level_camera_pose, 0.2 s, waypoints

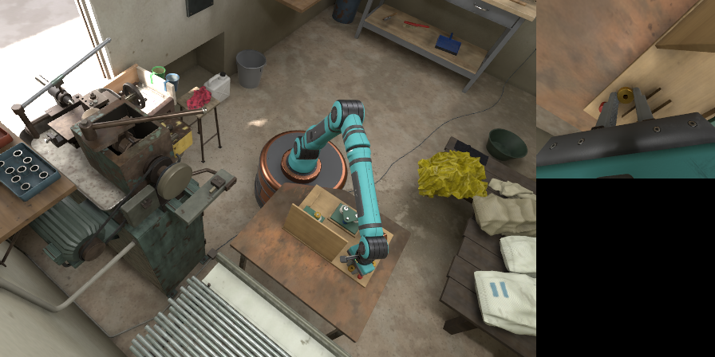R 511 1250 439, 0 100 0, -40 0 92, 27. Base. Camera 2077, 10 82 56, 99 -13 0
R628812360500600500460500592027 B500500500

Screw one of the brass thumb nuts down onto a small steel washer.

R628808360500600500460500592000
